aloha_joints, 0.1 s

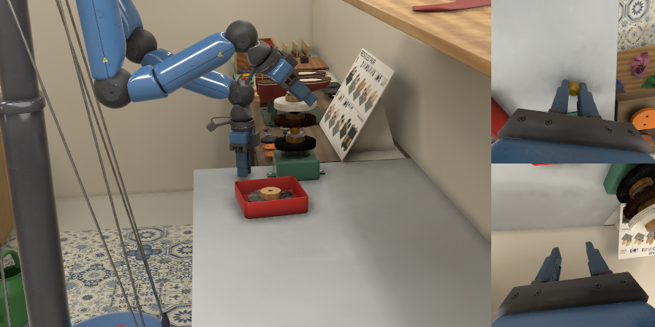R joints 15 -2 119 13 -73 -16, 550 -297 277, 71 3 -71, -3 100 0, 48. L joints -34 21 53 0 -73 0, 459 -40 15, 0 0 -100, 56 83 0, 21. Torso joints 826. Base. Camera -56 -1913 682, 25 91 -32, 96 -28 -4
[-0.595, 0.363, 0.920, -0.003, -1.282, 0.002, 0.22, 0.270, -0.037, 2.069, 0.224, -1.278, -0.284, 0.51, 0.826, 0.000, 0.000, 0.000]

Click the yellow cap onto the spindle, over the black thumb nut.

[-0.595, 0.338, 1.015, -0.003, -1.351, 0.001, 0.00, 0.270, -0.038, 2.070, 0.224, -1.278, -0.283, 0.51, 0.826, 0.000, 0.000, 0.000]
